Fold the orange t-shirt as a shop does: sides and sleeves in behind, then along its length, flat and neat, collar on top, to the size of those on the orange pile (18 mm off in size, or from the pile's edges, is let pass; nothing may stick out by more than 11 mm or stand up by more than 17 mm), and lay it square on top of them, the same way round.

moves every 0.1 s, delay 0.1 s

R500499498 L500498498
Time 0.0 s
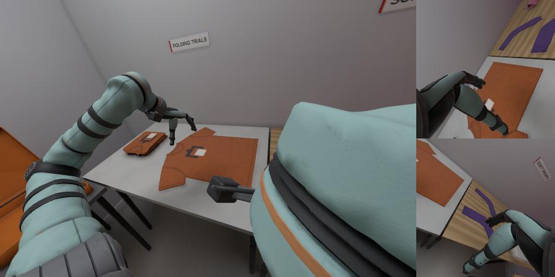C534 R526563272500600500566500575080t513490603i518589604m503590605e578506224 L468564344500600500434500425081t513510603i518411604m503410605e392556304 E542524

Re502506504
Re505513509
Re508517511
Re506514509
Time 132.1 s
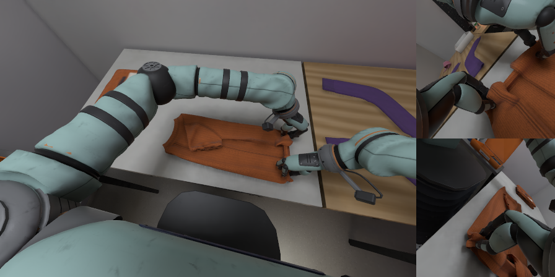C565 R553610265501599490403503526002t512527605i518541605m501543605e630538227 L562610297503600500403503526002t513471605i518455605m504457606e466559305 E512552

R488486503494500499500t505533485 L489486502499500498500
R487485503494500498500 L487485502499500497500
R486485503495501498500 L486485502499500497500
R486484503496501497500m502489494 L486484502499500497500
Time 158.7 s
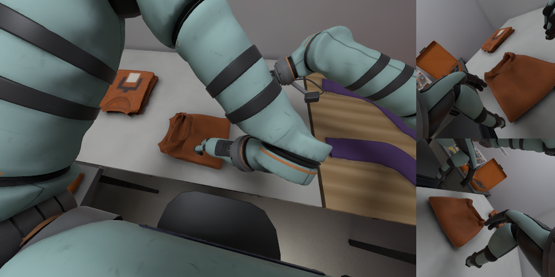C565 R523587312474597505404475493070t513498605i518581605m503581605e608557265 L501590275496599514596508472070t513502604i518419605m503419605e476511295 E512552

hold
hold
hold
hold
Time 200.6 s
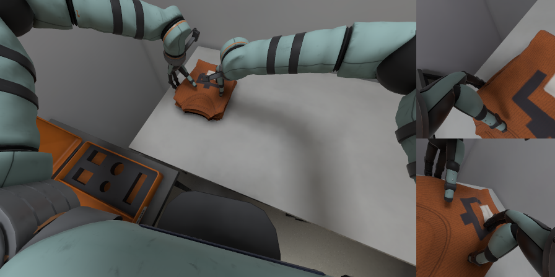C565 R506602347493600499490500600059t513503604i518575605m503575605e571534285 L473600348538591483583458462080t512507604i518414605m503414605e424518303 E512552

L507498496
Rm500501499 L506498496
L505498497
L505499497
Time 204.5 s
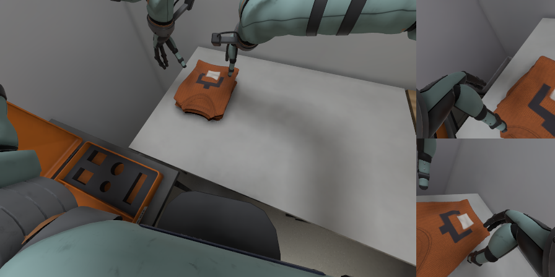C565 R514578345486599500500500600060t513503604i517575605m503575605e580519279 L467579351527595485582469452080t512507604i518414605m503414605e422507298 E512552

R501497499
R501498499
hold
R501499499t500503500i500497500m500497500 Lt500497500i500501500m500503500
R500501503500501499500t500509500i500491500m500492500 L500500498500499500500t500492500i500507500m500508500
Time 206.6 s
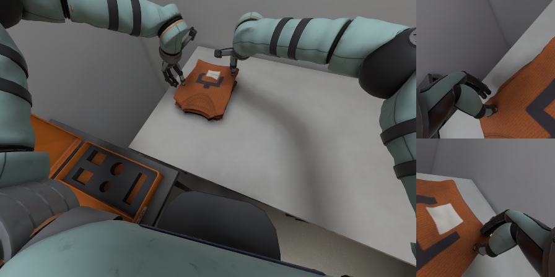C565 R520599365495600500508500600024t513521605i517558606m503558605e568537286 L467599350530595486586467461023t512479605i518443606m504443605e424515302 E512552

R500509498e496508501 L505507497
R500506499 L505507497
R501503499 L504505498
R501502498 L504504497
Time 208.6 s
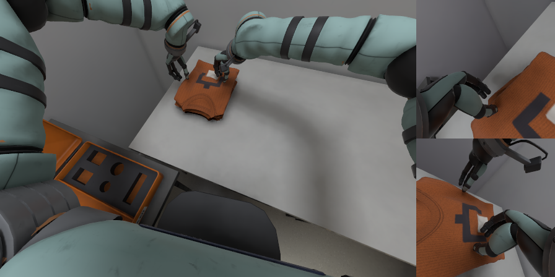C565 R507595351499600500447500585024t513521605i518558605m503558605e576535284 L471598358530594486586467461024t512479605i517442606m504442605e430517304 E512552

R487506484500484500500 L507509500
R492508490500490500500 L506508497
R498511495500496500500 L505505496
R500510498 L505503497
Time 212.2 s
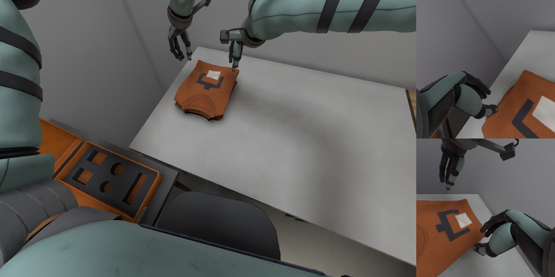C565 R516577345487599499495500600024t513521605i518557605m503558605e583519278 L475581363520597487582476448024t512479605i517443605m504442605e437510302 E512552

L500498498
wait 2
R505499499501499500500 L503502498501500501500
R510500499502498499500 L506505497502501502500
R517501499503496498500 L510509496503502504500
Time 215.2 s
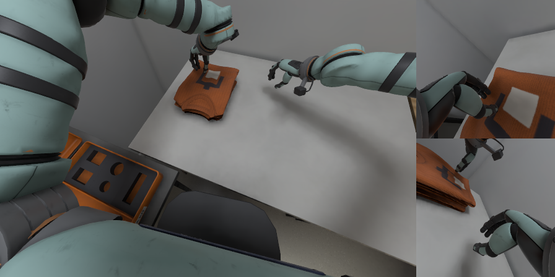C565 R556597345488596523456474586024t513521605i518557605m503558605e614536260 L488594365501600499570499429024t512479605i517443605m504443605e452517305 E512552

L499498517501515499500
L498500516500516500500
L498502516500516500500
L499504516501515499500
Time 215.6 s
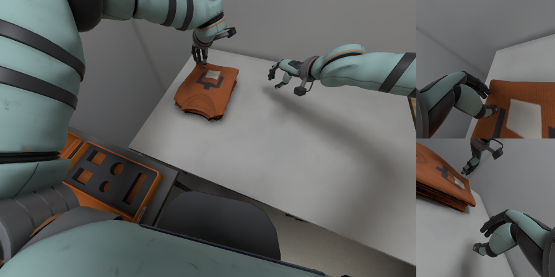C565 R556597345488596523456474586024t513521605i518557605m503558605e614536259 L488594373500600498551498414024t512479605i517443605m504443605e449519306 E512552

L499506516501514499500
L499509509501509500500
L499512502
L499511499
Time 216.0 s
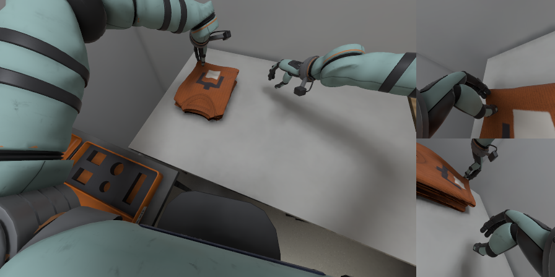C565 R556597345488597523456474586024t513521605i518557605m503558605e614536259 L488597379500600498533498406024t512479605i517443605m504443605e447524308 E512552

L500509498
L500507498
L499504498
L499502499
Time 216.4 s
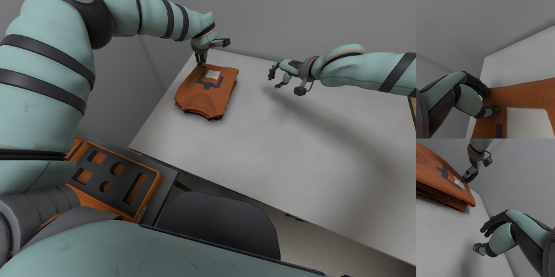C565 R556597345488596523456474586024t513521605i518557605m503558605e614536259 L488602379500600499533499406024t512479605i517443605m504443605e447527308 E512552

L499500499
Li501499500
hold
hold
hold
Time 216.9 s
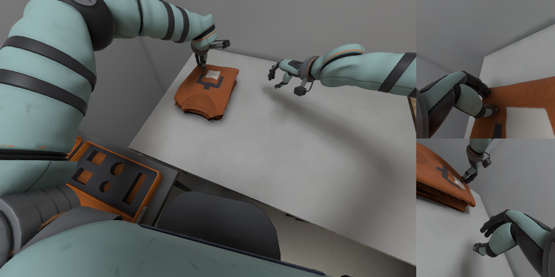C565 R556597345488596523456474586024t513521605i518557605m503558605e614536259 L488603379500600499533499406024t512479605i518442605m504443605e447527308 E512552

hold
R497499499 L498499499t501500500
hold
L499500499i500501500
hold
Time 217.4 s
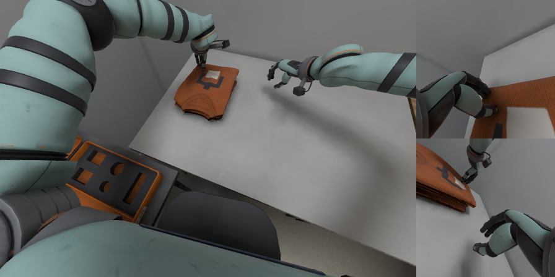C565 R556597345488596523456474586024t513521605i518557605m503558605e614537260 L488603380500600499533499406024t513479605i518442605m504443605e447527308 E512552

hold
L499494499m500500501
L499488499
L499482498
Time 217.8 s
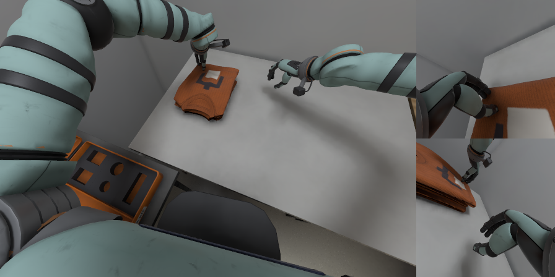C565 R556597345488597523456474586024t513521605i518557605m503558605e614537260 L488602380500600499533499406024t513479605i518443605m504442605e447527308 E512552

L499477498t499500500
L498477498499498499500
L497478498498496499500
L494479498497495499500
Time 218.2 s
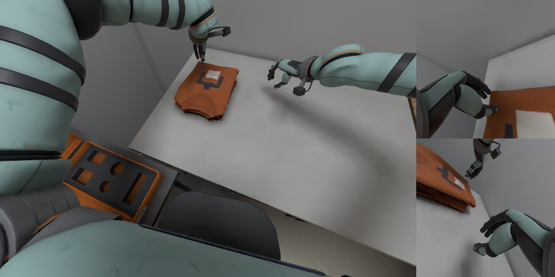C565 R556597345488596523456474586024t513521605i518557605m503558605e614537260 L488593379501600498535498406024t513479605i518443605m504443606e446522307 E512552

L491479497497494499500
L487481496497493498500
L484481495497494498500
L481482494497494499500
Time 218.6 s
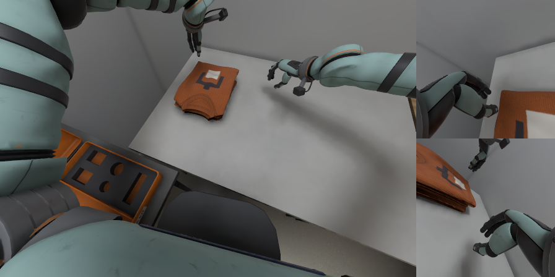C565 R556597345488596523456474586024t513521605i518557605m503558605e614537260 L484585378504600494544493410024t512479605i518443605m504443606e444518306 E512552

L479483493497494499500
L480485493497495499500
L483488494497496499500
L487491495498496499500
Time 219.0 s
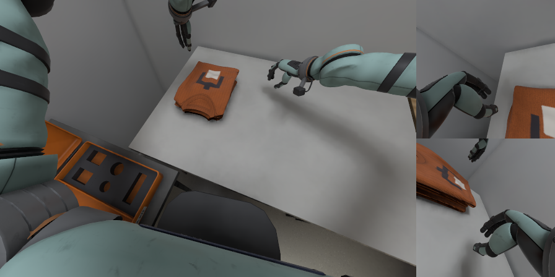C565 R556597345488596523456474586024t513521605i518557605m503558605e614537260 L475578376507599490551488415024t512479605i518443605m504443606e438513304 E512552

L490494496
L494497497499499500500
L498498498
hold
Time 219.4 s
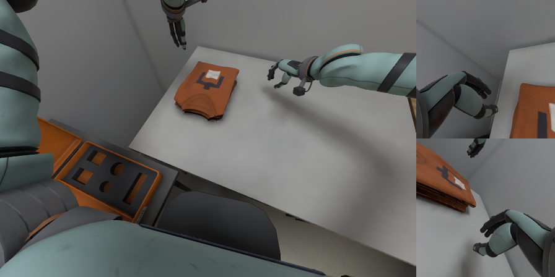C565 R556597345488597523456474586024t513521605i518557605m503558605e614537260 L472577375508599488553486416024t512479605i518443605m504443606e435511303 E512552

hold
hold
R496495500499501500500t500497500i499503501m500503500 L502499499500501500500t500502500i500498500m500498500
R492492502498502501500t500492500i499509501m500508500e492493508 L506499500500503499500t500508500i500492500m500492500
R487489504497504502500t500486500i500514500m500513500 L509499501499506498500t500513500i500487500m500487500
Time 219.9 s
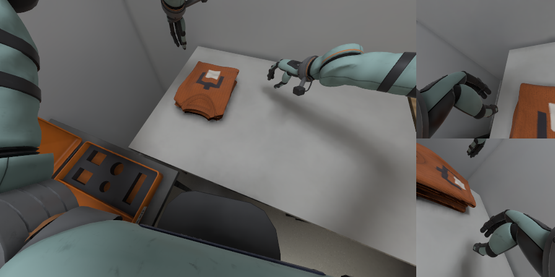C565 R555596346488597523456474586025t513521605i518558605m503558605e614536260 L473577375507599488553486416024t512479605i518443605m504442606e435511303 E512552

R483487506496505502500t500483500i500516500m500516500 L511499502499507498500t500516500i500483500m500485500
R480486508495506502500t500482500i500517500m500518500 L513500502499508498500t500518500i500482500m500483500
R479485509495507503500t500483499i500517499m500518500 L515500502499510497500t501518499i499485500m500482499
R479485509495508503500t500487498m500514499 L514501501499510497500t501515498i500487498m500485499
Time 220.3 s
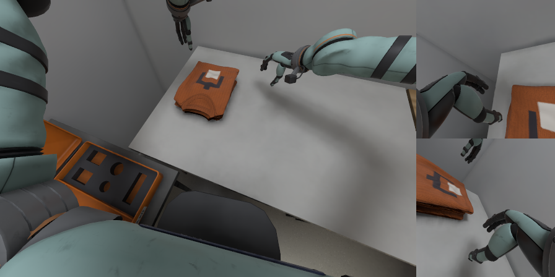C565 R548592349486597518463479590060t512503605i518577606m503576606e608532265 L478577376509599485543483411059t512496605i518424606m504425606e437513304 E512552

R480487508495508503500i500507498 L513502501499510497500
R480489508495507503500i500503499m500503500 L513502501499510497500t500504499i500496499
R481492509495507503500 L512502502499510497500
R482494509495507503500 L511504501498510497500
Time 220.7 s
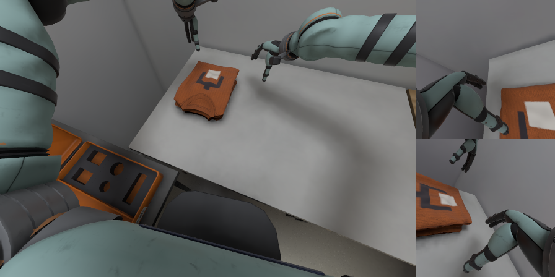C565 R539587353483598511475485596080t512490603i518589604m503590605e601530271 L484578377510598482528480406081t513510603i518411604m503411605e439516305 E512552

R482497510494506502500 L510504501499510496500
R482498512493505501500 L508505501499510496500
R481500514492504500500 L507505500499510497500
R482501515492504499500 L507506500499510497500
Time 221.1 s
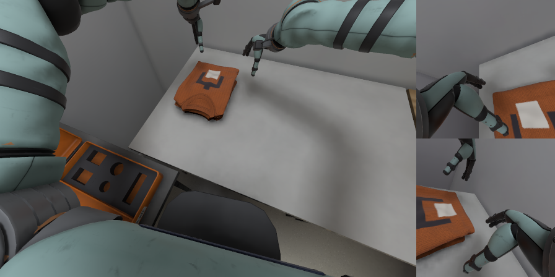C565 R531586358481598503484494599080t512490603i518589604m503590606e591529277 L489581378512597478512476404081t513511603i518411604m503411605e440520307 E512552

R483502516492504499500 L506507500499510497500
R485503515492503499500 L505508500499510497500
R487504513492503499500 L504508499498510497500
R490505510492504499500 L503508499498510497500
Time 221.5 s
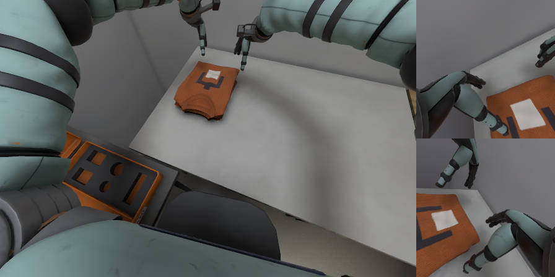C565 R524587365482598490490508599080t512490603i518589604m503590606e575533283 L492585378512596474496474404081t513511603i518411604m503411605e440525308 E512552

R494507506493504500500 L501510498499509497500
R497514501496502500500 L501515498500506498500
R500519499 L500520498500503499500
R502518498 L501518498
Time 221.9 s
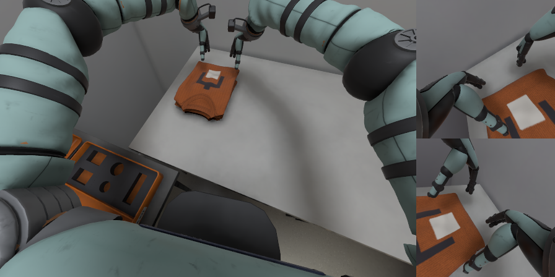C565 R521592368481596480494519598080t512490603i518589604m503590606e562539286 L493590379512595470482472406081t513511603i518411604m503411605e440531309 E512552

R501514497500500500500 L501515498
R500511497 L500512497
R500510496 L499509496
R499506494 L499506495
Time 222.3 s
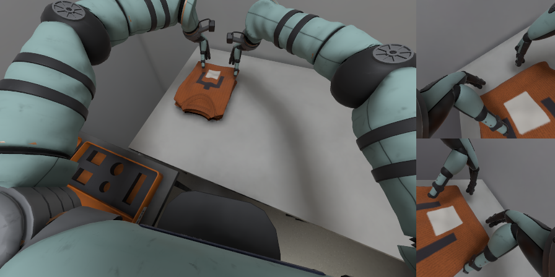C565 R521599368481596480494519598080t512490603i518589604m503590606e561544286 L493598378512595470481472406081t513511603i518411604m503411605e440535309 E512552

R499503494 L499504495
R500501494 L498502494
R500500493e500498500 L498500493
R499499493 L498498494
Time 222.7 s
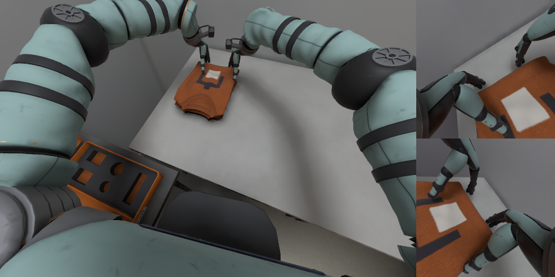C565 R520602367482596480494519598080t512490603i518589604m503590606e563544286 L492601377512595470481472406081t513511603i518411604m503411605e439536310 E512552

R498497494 L498498494
R498498494 L499499494
R499498494 L499498495
R500498494 L499498495
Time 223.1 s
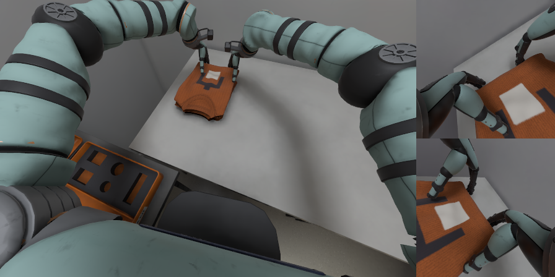C565 R519603365482596480494519598080t512490603i518589604m503590606e565543286 L492601376512595470481473406081t513511603i518411604m503411605e436535310 E512552

R499498494 L499498495
R499498494 L499498496
R499498495 L499498496
R500498496
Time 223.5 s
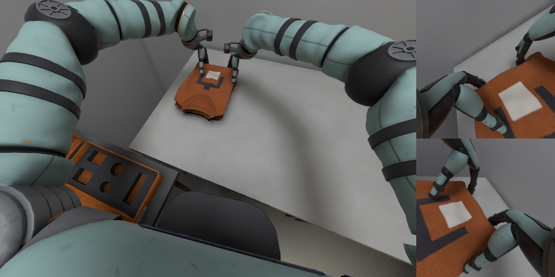C565 R519602363482596480494519598080t512490603i518589604m503590606e566542286 L491601374512595470481472406081t513511603i518411604m504410605e435534309 E512552

L500498497
R500499497
hold
hold
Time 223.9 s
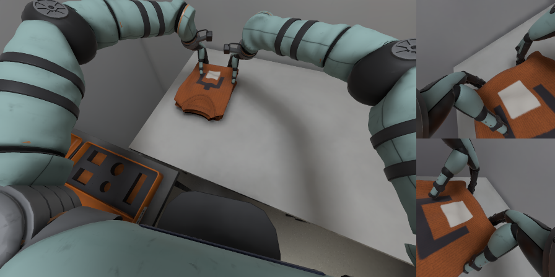C565 R519602363482596480494519598080t512490603i518589604m503590606e567541286 L491601374512595470481472406081t513511603i518411604m504410605e434534309 E512552

R501498498
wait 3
Ri500499500
R501498497
L501498498
hold
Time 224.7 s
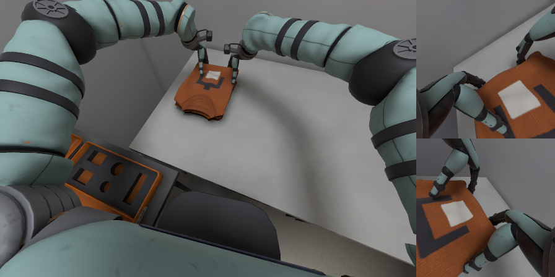C565 R519602363482596480494519598080t512490603i518589604m503590606e567541286 L491601374512595470481472406081t513511603i518411604m504410605e434534309 E512552

R501498498
hold
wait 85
R501499500 L501498500
R502498502 L502498502
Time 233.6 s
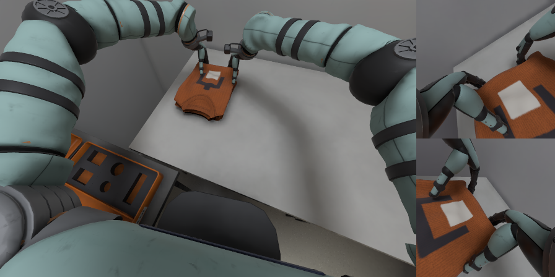C565 R519602363482596480494519598080t512490603i518589604m503590606e567541286 L491601374512595470481472406081t513511603i518411604m504410605e434534309 E512552

R503497504 L503497503
R504496505i500501500 L503496504
R504493506 L503493505
R504488505 L503488505
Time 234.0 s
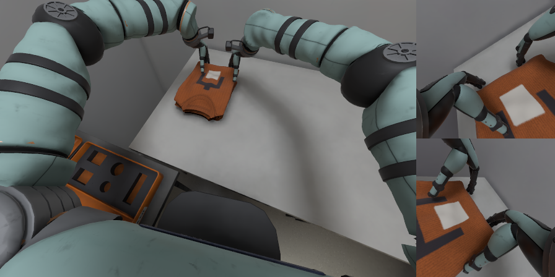C565 R520602366481596480494520598080t512490603i518589604m503590606e565543286 L492600376512595470481472406081t513511603i518411604m504410605e437535309 E512552

R507476501501500500500 L502476503
R510466497502499500500 L501467501
R512471493506496500500 L500471499501495501500
R513482489510493500500 L499479497502490502500
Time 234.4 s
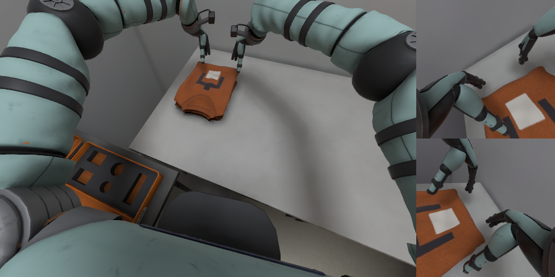C565 R523591367482597482492517598080t512490603i518590604m503590606e567539286 L493590378513595470482472405081t513511603i518411604m504410605e440532309 E512552

R515488487512492501500 L498483497503488502500
R516490486512491502500e536491488 L496485497502488502500
R516492485511491501500e534493485 L494486497502488502500
R518494484511491501500 L492487496502488502500
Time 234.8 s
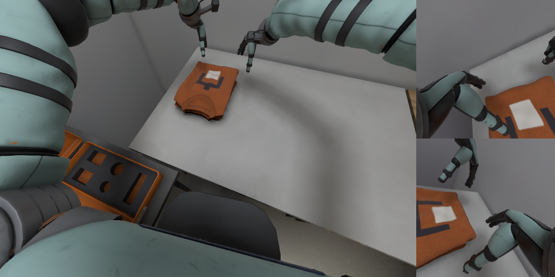C565 R530587362482598498480499598080t512490603i518590604m503590606e583532281 L491584378515596476501475403081t513511603i518411604m504410605e438525308 E512552

R521497483511491500500 L491488496502488502500
R523501483510491499500 L489490496503488502500
R527507483509491497500 L488491495503488502500
R531512482508491496500 L487493495502489502500
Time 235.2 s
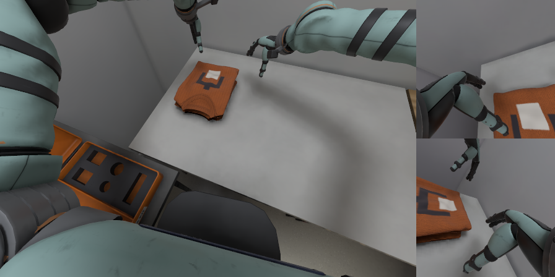C565 R539587356483598512467483593080t512490603i518590604m503590606e598532273 L487579377516597483519480404081t513511603i518411604m504410605e436519306 E512552

R531516483507491496500 L487495495501490502500
R529517484506493496500 L489497495501491502500
R523514487505495497500 L491498496501493502500
R516510491503496498500 L493498497501496501500
